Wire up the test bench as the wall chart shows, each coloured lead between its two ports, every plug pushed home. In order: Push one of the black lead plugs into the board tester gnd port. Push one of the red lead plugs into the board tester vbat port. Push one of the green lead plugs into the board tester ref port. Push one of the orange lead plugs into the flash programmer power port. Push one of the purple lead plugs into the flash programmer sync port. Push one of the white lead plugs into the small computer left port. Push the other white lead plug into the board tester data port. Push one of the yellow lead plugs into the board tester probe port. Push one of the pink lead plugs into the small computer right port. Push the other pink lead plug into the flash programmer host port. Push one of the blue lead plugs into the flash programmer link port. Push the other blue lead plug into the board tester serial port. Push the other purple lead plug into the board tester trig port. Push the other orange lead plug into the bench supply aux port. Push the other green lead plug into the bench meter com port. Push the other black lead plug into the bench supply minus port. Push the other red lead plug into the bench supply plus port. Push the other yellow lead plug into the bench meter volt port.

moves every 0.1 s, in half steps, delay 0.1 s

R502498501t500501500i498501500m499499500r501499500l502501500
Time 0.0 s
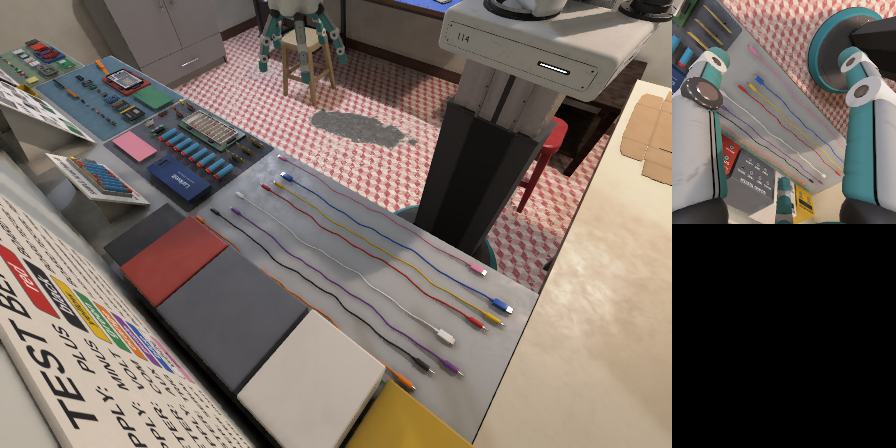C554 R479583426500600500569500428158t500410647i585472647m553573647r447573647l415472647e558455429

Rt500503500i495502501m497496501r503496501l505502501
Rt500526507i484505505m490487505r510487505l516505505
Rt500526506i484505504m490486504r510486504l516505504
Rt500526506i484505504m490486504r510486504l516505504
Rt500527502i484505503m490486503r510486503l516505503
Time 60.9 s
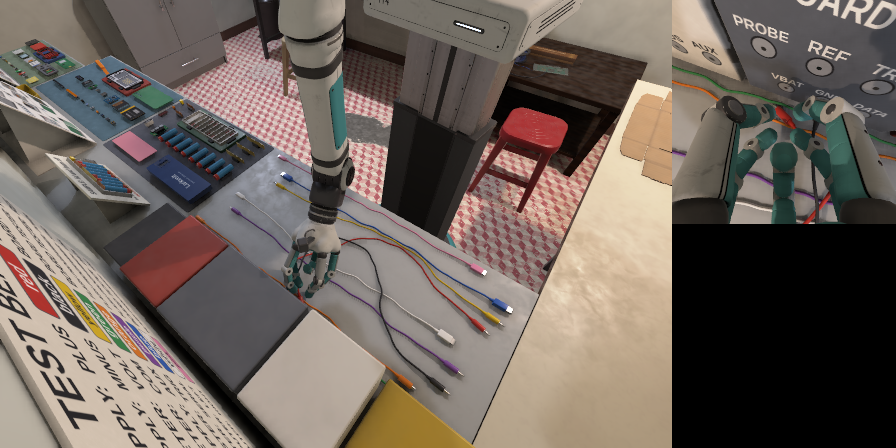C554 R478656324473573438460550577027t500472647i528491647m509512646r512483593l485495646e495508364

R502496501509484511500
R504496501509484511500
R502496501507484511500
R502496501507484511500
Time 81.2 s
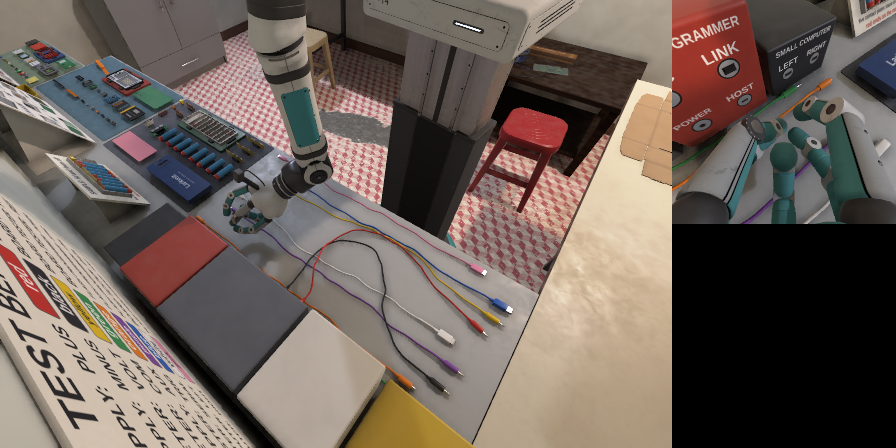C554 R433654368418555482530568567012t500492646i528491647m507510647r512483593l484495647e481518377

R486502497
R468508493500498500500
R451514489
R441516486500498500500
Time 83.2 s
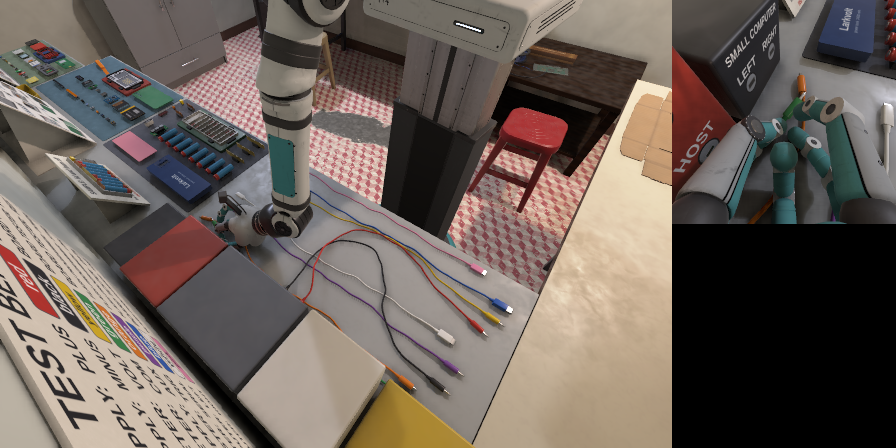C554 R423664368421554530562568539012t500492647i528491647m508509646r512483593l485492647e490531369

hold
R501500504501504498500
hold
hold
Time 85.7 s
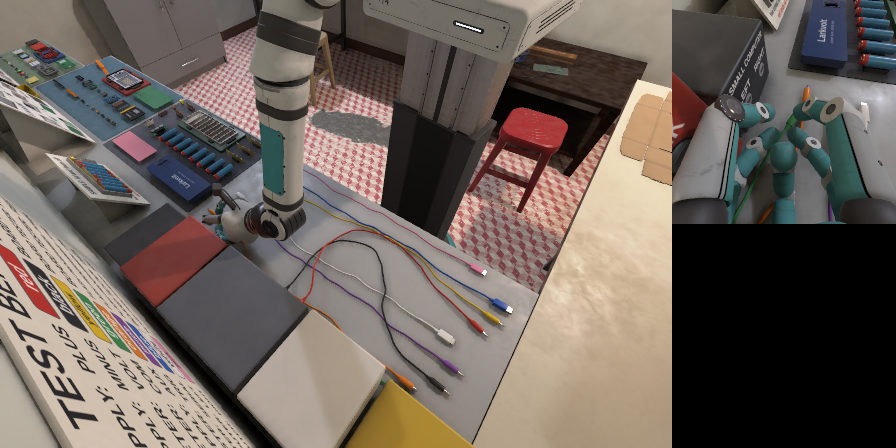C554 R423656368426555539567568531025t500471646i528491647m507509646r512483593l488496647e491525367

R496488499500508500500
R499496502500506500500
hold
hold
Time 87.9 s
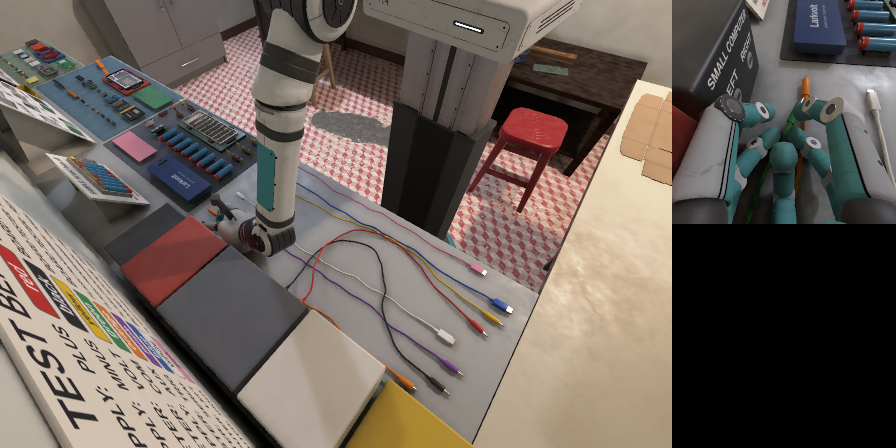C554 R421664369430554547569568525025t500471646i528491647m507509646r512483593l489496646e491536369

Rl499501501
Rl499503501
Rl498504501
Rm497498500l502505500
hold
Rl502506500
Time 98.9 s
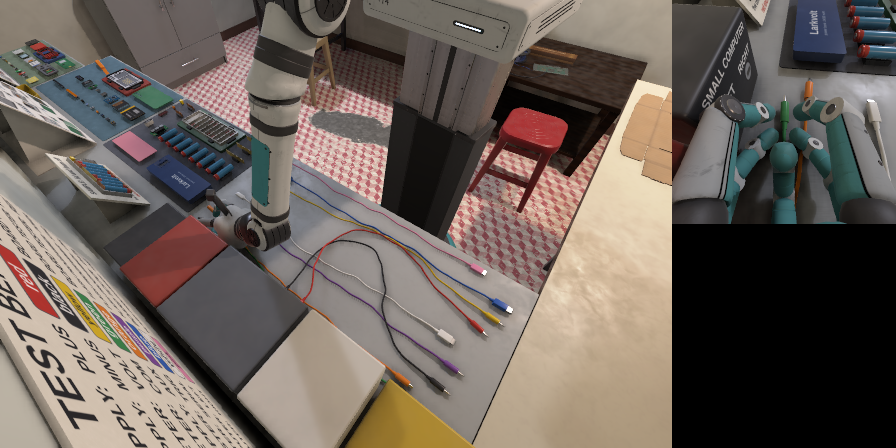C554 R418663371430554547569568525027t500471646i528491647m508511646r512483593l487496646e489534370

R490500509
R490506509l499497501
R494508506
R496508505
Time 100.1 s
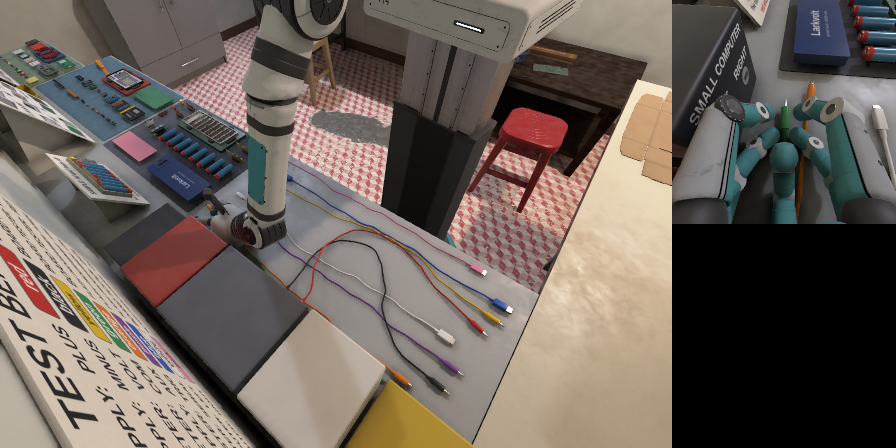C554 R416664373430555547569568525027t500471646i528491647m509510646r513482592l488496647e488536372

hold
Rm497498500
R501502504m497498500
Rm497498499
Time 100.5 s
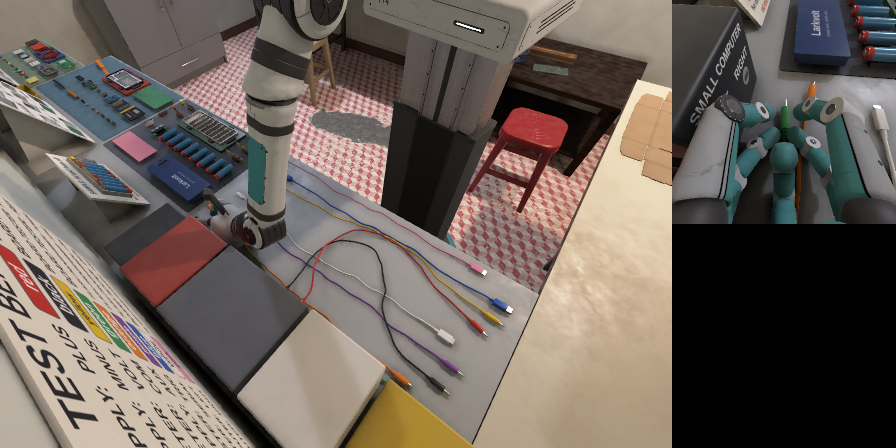C554 R415664373430554546569568525025t500471646i528491647m507508646r513482592l489496646e488536372

Rm497498499
hold
hold
hold
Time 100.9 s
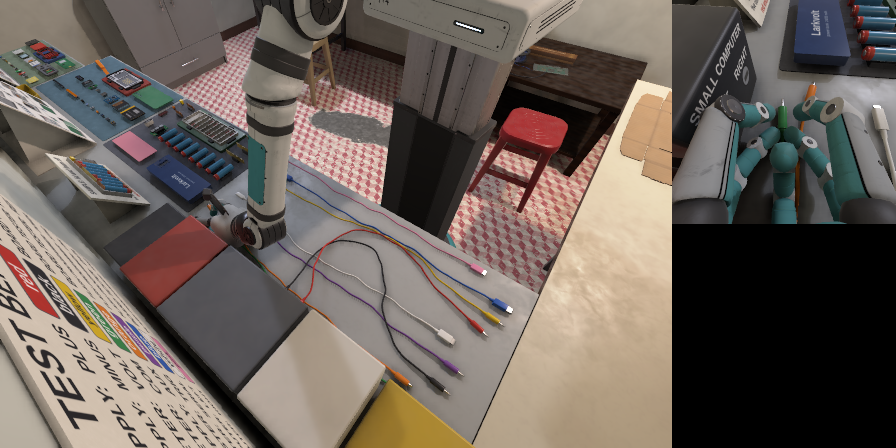C554 R415664373430555547569568524023t500471646i528491647m504506646r513482592l489496646e488536372

hold
R501496504
R501490504
R501480504
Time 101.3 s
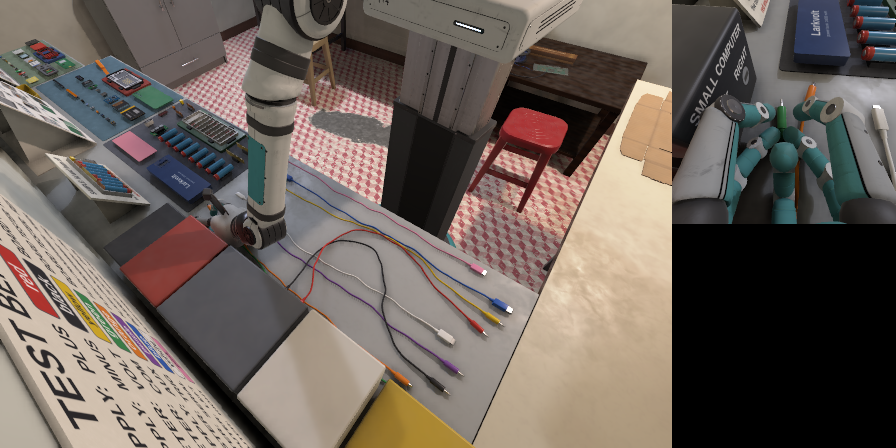C554 R416664373430555547569568524022t500471646i528491647m504506646r513482592l488496647e488536372

R501472503
R501474503
R501482503
R501490504
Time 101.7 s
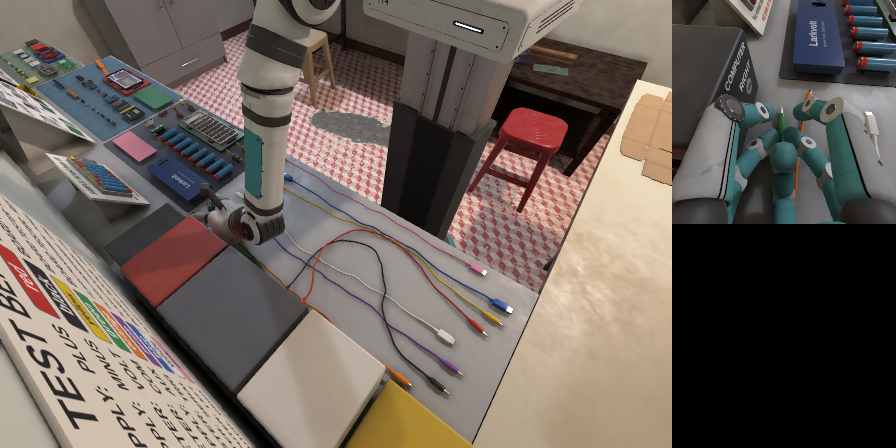C554 R415659373430554547569568524022t500471646i528491647m504505646r512483593l486498647e487531371

hold
R501498503
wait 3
Rm502503500l501499499
Rl502499499
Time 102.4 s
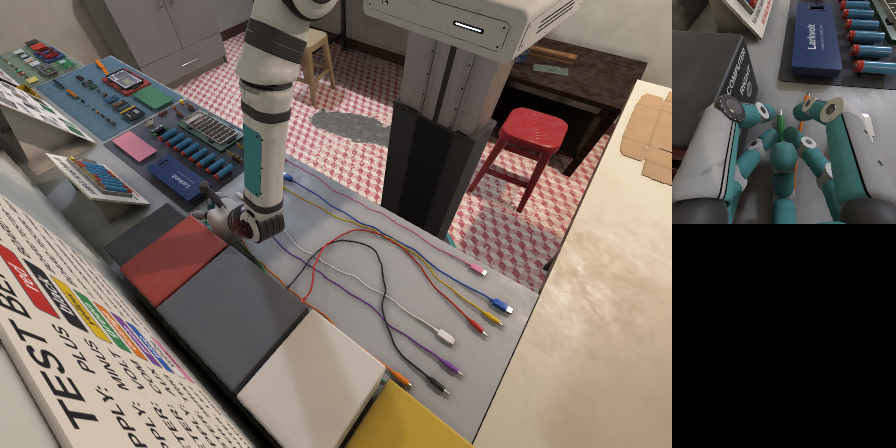C554 R416658373430554547569568524022t500471646i528491647m504505646r512483593l486498647e487530371

hold
Rm502503501l501499500
Rm502502501
hold
hold
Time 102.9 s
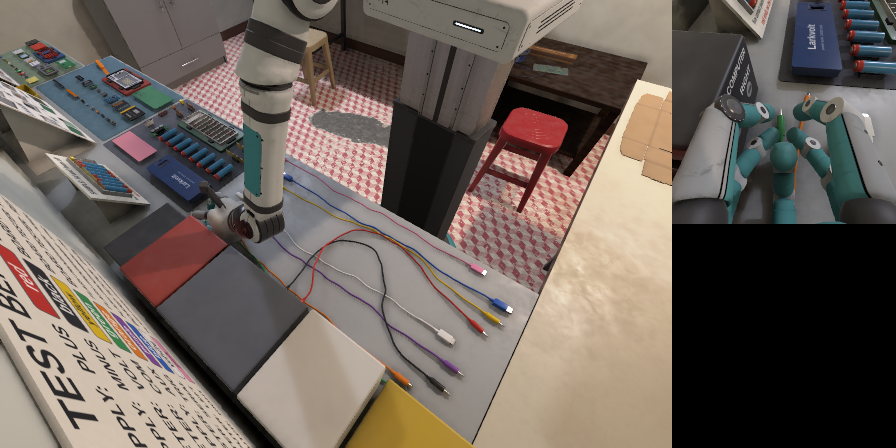C554 R416658373430554547569568524025t500471646i528491647m507509646r512483593l488496647e487530371

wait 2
R499500502495496496500
R500504500493492491500
R500508500490488486500
R500510500488486481500
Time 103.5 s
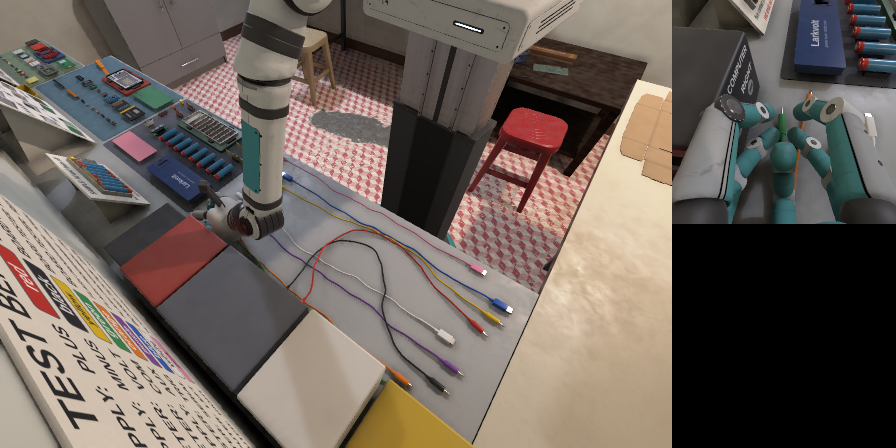C554 R416659373431558543571566525025t500471646i528491647m507510646r512483593l488496647e486528372

R497512501491490484500
R497514503493494489500
R497514503
R494510504498498499500
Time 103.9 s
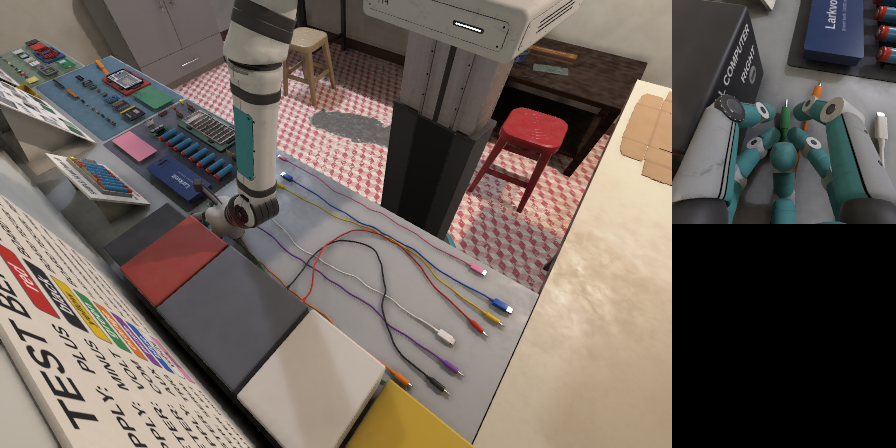C554 R415662372435568535576560526025t500471646i528491647m507510646r512483593l488496647e483524375

R496508505
R499506504
hold
Rm499502501l498502501
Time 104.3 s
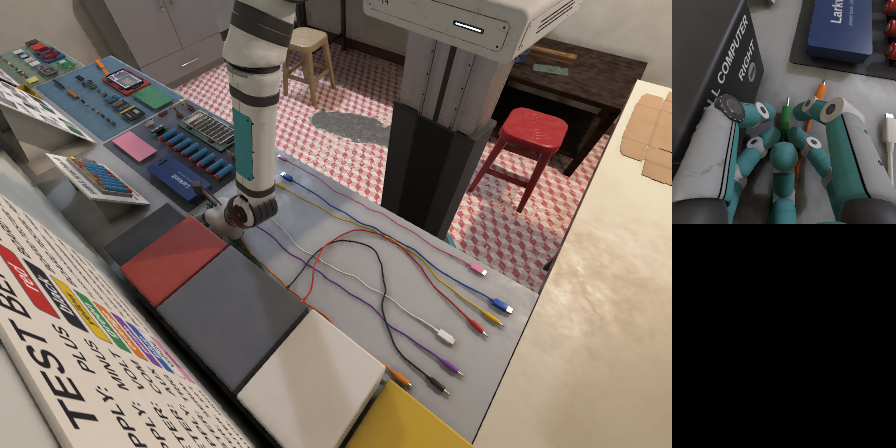C554 R414664372435568533576560526025t500471646i528491647m508509646r512483593l489495646e483526375

Rm498503501l497503501
Rm497504501l496504502
Rm494500499l502506499
Rm493500499
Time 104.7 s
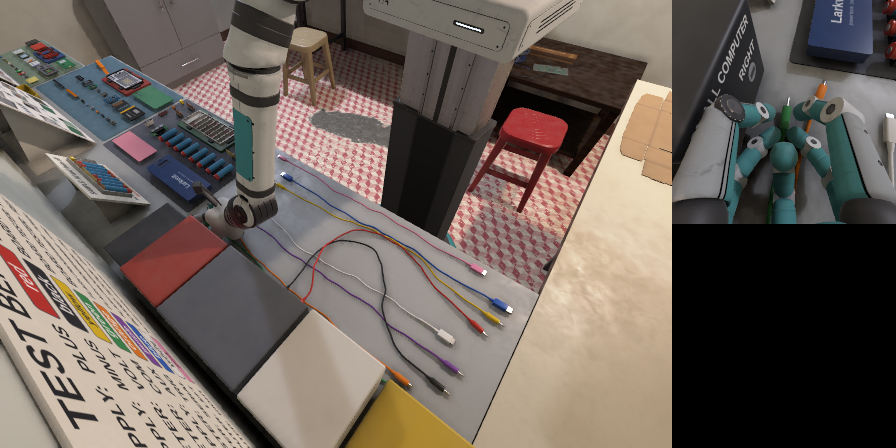C554 R414664372435568533576560526025t500471646i528491647m507509646r512483593l490496646e483526375

Rl502506499
Rt500501500m495500499l502505499
Rm495499499
Rl502505499
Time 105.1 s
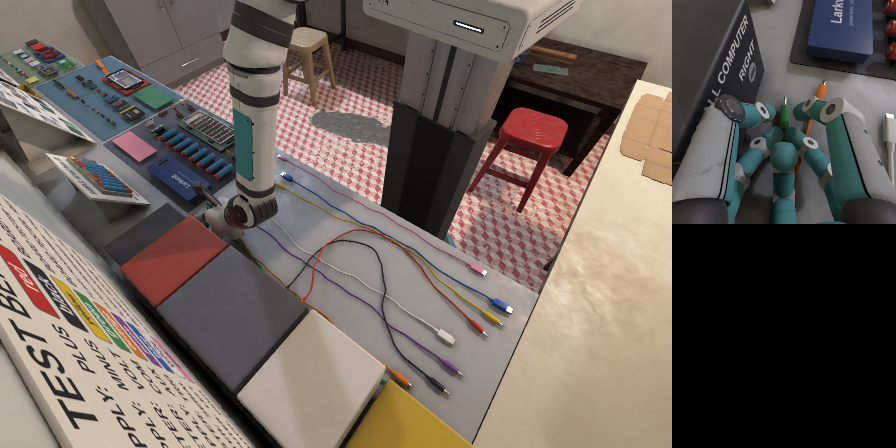C554 R414664372435568533576560526023t500472646i528491647m505507646r512483593l492498646e483526375

hold
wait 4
R501498504
R501490504
R502480505t500499500m500497498l503500498
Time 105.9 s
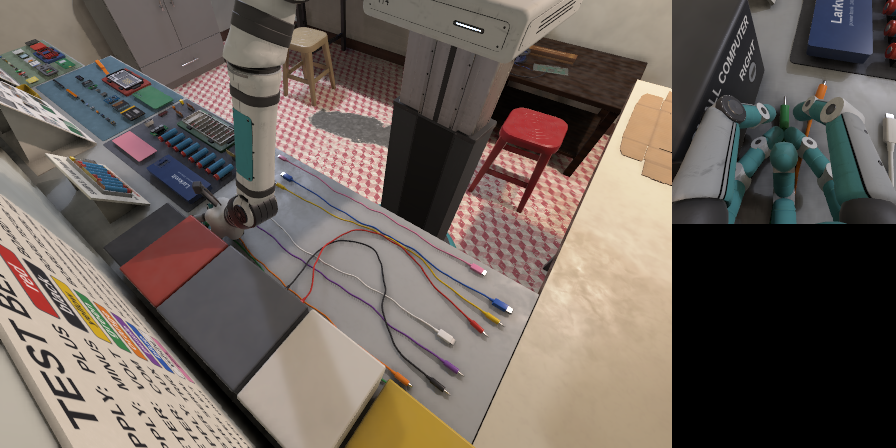C554 R414664372435568533576560526022t500472646i528491647m504507646r512483593l492498646e483526375

R501472503m501493497l506498497
R501474503m500491496l508497496
R501482503m500493497l508498495
R499490502m498495498l507501496
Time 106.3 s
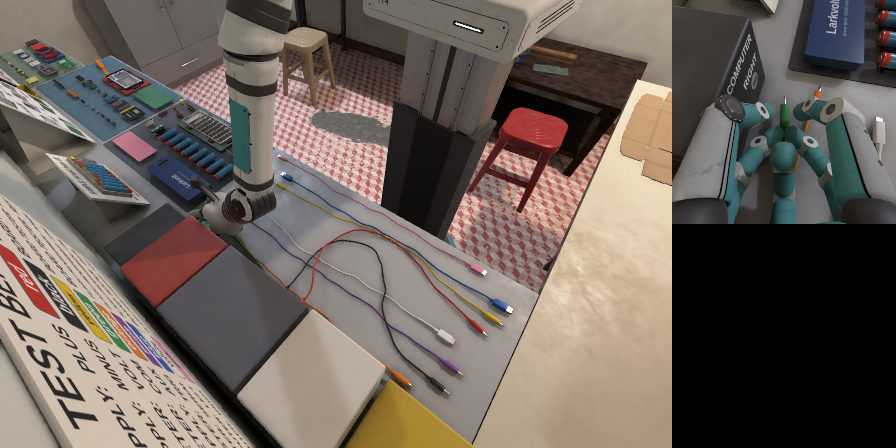C554 R415659373435568533576560526022t500471646i528491647m506505646r512483593l494496646e483521375

Rm495498498l505505496
Rm493500499l503507498
R501498503l502507498
hold
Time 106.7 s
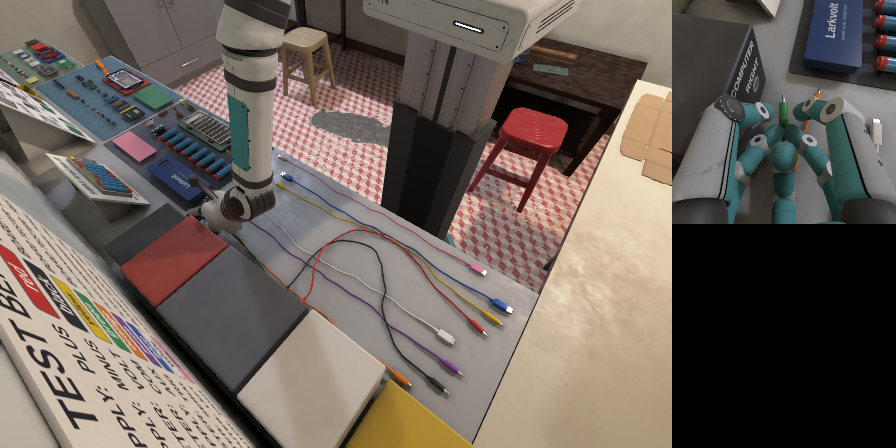C554 R414658373435568533576560526022t500471646i528491647m506504646r512483593l495495645e483520376

Rm499500499l501502499
R502498501m500501499l502503498
Rm501502500l503503498
Rm500500499l505504497
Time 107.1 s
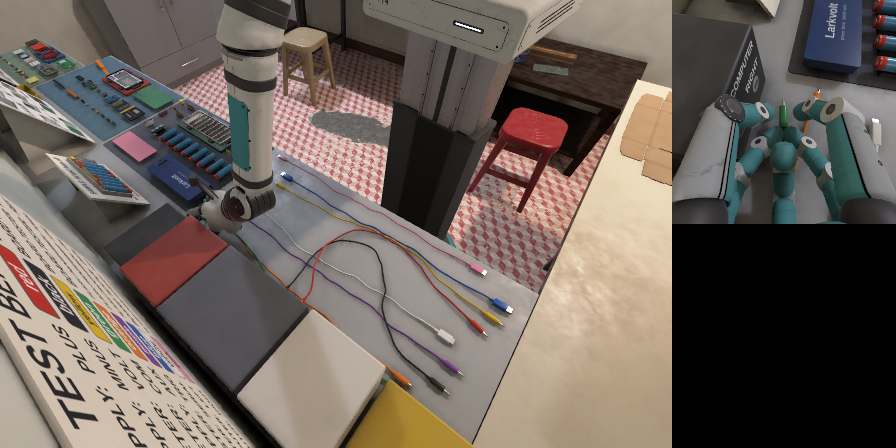C554 R415658373435568533576560526023t500471646i528491647m504506646r512483593l493497646e483520375

Rm499498498
Rm498497498l503501498
Rm498497499l502500499
Rl501499499
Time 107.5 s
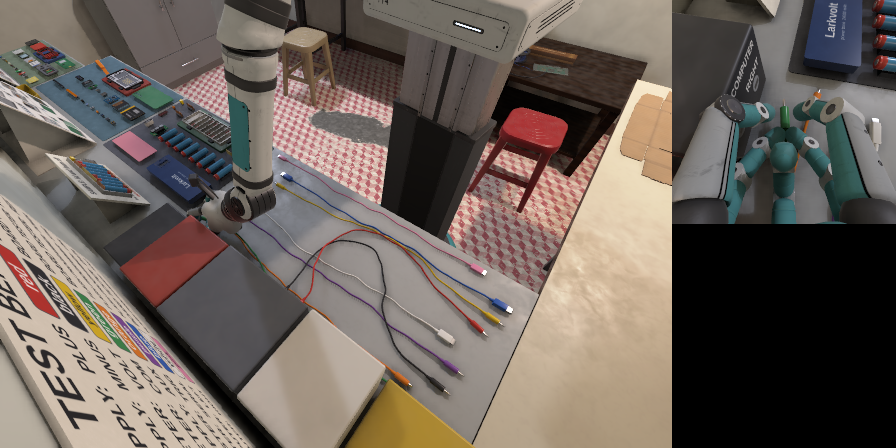C554 R415658373435568533576560526024t500471646i528491647m506508646r512483593l494499645e483520375

Rl502500499
Rl501500499
hold
Rl501501500
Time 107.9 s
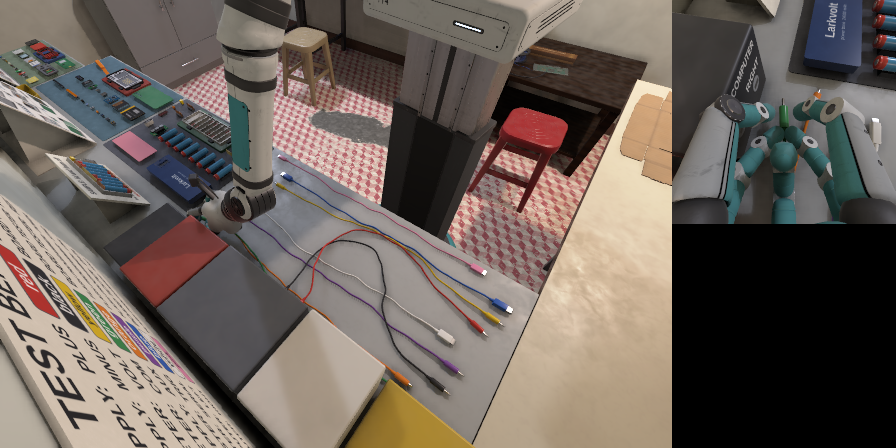C554 R415658373435568533576560526023t500471646i528491647m505506646r512483593l493497646e483520375

hold
hold
hold
R504498501500496500500l501501499
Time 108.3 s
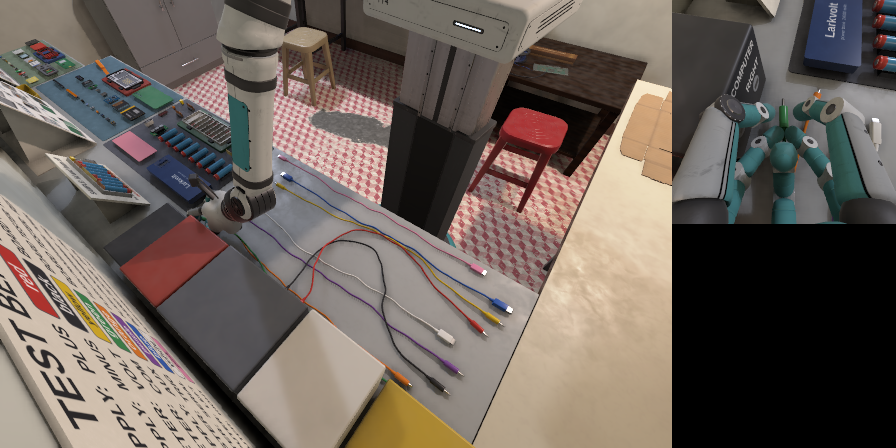C554 R415658373435568533576560526023t500471646i528491647m505507647r512483593l493497646e483520375

R508496501500492500500
R514494503501486503500
R520492503501482503500
R525490502501474503500
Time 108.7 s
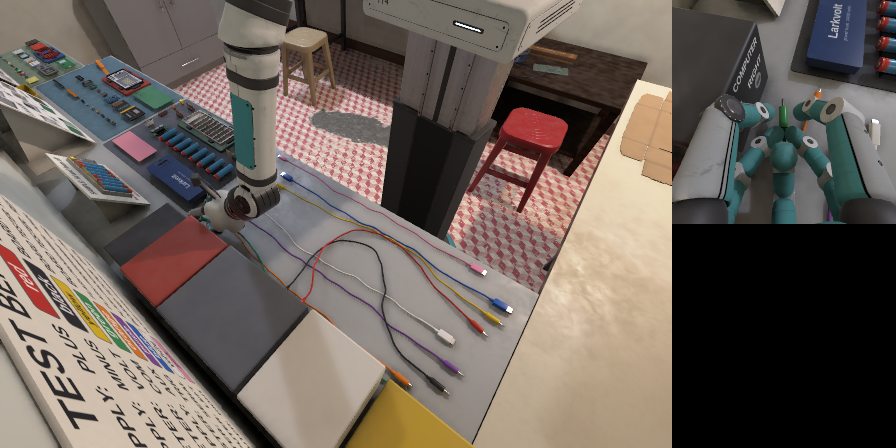C554 R416658372433567530574560531023t500471646i528491647m505507647r512483593l493497646e483519375

R529488502501468503500
R531488502501466504500
R533488503501464504500
R535488504501464504500
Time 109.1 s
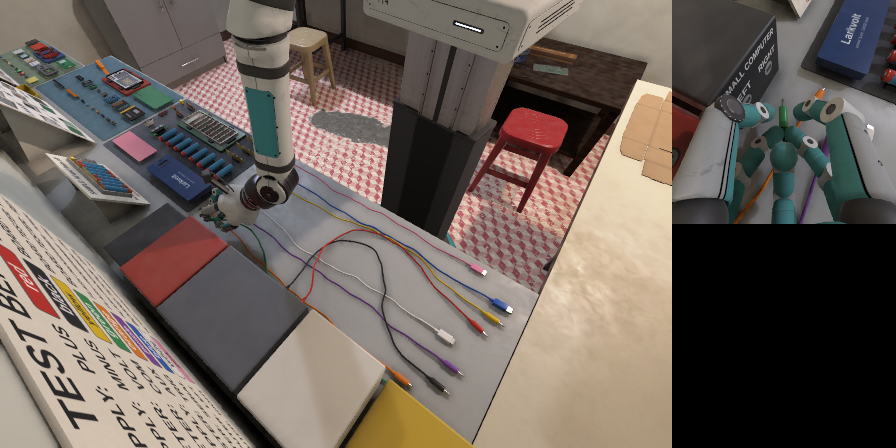C554 R422655372426566515564561547023t500471646i528491647m505507647r512483593l493497646e483514375

R536488500499464504500
R541488497499464504500
R548488496499462504500
R553486493499462504500
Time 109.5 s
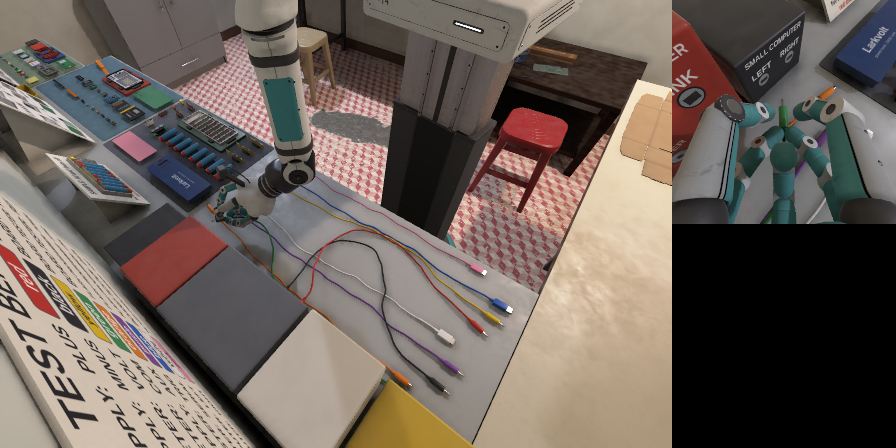C554 R430653371423563495547563562023t500471646i528491647m505507647r512483593l493497646e482512377

R556486490498464506500
R561486489498464506500
R563486488499462504500
R565486484497464503500
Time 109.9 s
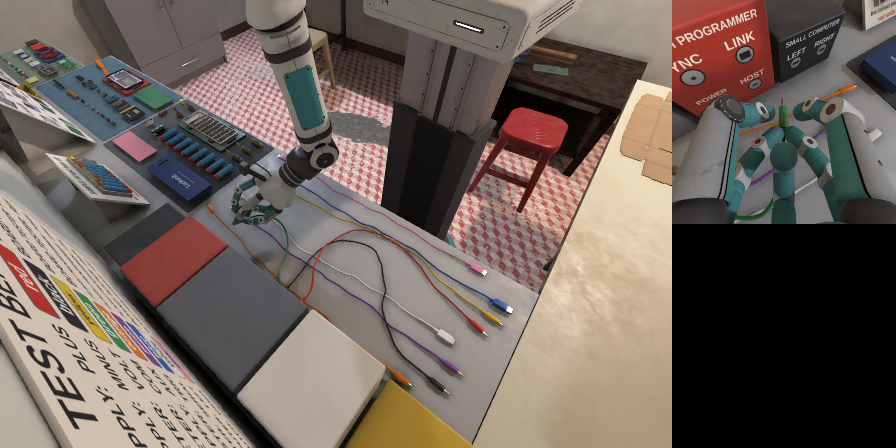C554 R442650368425561474527564572023t500471646i528491647m505507647r512483593l493497646e481511378

R566484481497466503500
R569484473497466503500
R569484467497468503500
R571484461499472504500
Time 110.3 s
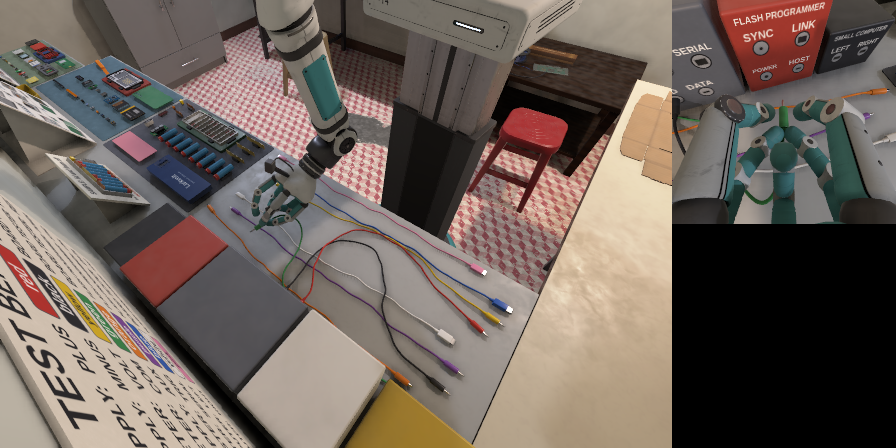C554 R457647363433559454506566575023t500471646i528491647m505507647r512483593l493497646e481511378

R570482452499476502500
R566482443497480501500
R560484436497484501500
R550488430497488501500
